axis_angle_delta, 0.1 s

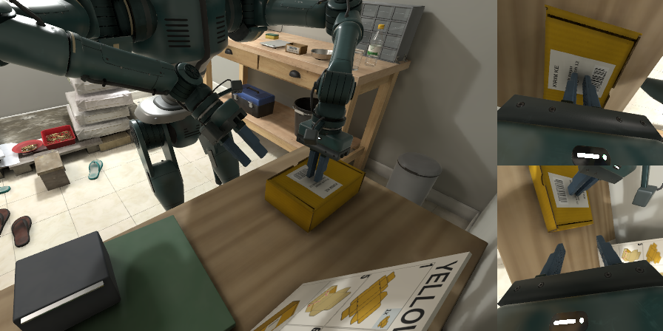R 444 -76 969, 67 35 -66, 70 1 72, 60. L 522 59 904, 2 -5 -100, -100 -3 -2, 12. Base. Camera 797 -393 1286, -61 53 -59, 64 77 3

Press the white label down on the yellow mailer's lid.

right position: 0.0 0.0 0.0; rotation: -0.44 0.75 -0.49 0.1
left position: 0.0 0.0 -0.7; rotation: 1.00 0.02 0.07 0.4
